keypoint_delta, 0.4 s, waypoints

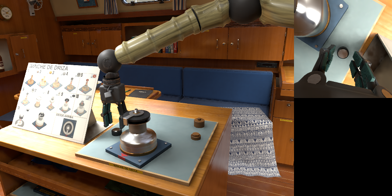R -138 371 839, 0 100 0, -94 0 35, 54. Base. Camera 435, -2 32 95, 100 5 0

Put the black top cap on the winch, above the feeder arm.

R501531500 B500500500
